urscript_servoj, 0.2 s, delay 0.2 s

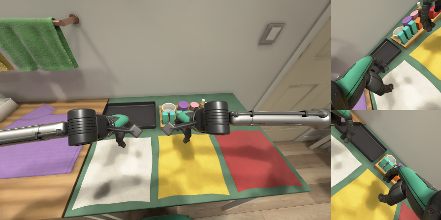R joints 93 58 -96 138 44 -74 77, 411 -101 894, -1 0 -100, 98 19 -1, 43, tips 15 18 125, 23 75 126, 6 76 126, -10 40 66, -21 39 60. L joints 91 60 -96 137 43 -73 76, 415 115 889, 0 1 -100, -99 17 0, 44, tips 15 -18 125, 24 -76 125, 6 -76 126, -10 -40 67, -21 -39 59. Torso joints 229. Base. Head -5 36. Camera 148 -7 1283, 71 -7 -70, -9 -100 1
servoj([1.6162, 1.0065, -1.6841, 2.4000, 0.7734, -1.2884, 1.3382]) # right
rq_move(141) # right
set_thumb([0.015, 0.018, 0.125]) # right
set_index([0.023, 0.075, 0.126]) # right
set_middle([0.006, 0.076, 0.126]) # right
set_ring([-0.010, 0.040, 0.066]) # right
set_little([-0.021, 0.039, 0.060]) # right
servoj([1.5897, 1.0420, -1.6771, 2.3987, 0.7466, -1.2795, 1.3224]) # left
rq_move(139) # left
set_thumb([0.015, -0.018, 0.125]) # left
set_index([0.024, -0.076, 0.125]) # left
set_middle([0.006, -0.076, 0.126]) # left
set_ring([-0.010, -0.040, 0.067]) # left
set_little([-0.021, -0.039, 0.059]) # left
set_torso([0.229])
set_base([0.000, 0.000, 0.0000])
set_head([-0.0875, 0.6295])

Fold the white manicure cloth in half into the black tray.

servoj([1.6152, 1.0072, -1.6849, 2.3990, 0.7719, -1.2868, 1.3375]) # right
set_index([0.023, 0.076, 0.126]) # right
set_ring([-0.010, 0.041, 0.065]) # right
rq_move(140) # left
set_thumb([0.015, -0.018, 0.124]) # left
set_middle([0.006, -0.076, 0.125]) # left
set_ring([-0.010, -0.040, 0.066]) # left
set_base([-0.002, 0.011, -0.0004])
set_head([-0.0873, 0.6281])
